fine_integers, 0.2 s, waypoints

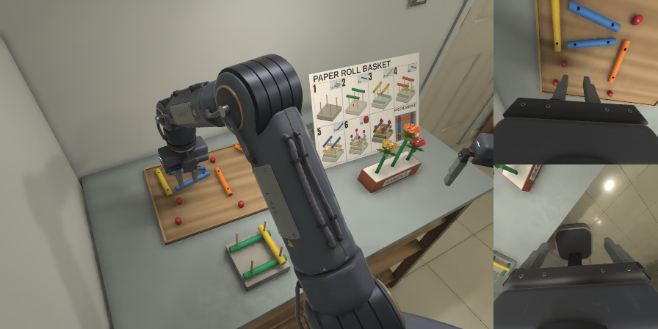R 441 -58 1049, 0 0 -100, 0 -100 0, 110. L 359 603 920, 0 0 -100, 70 -71 0, 29. Base. Camera -128 320 1557, 67 17 -72, 28 -96 4
44145,-5792,104910,31408,3,-18,11000,35936,60281,91971,29050,11861,-33,2919,0,0,0

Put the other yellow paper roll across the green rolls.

44155,-5785,104904,31411,1,-16,11000,37702,65420,90491,28997,12018,-11,2919,1,1,1
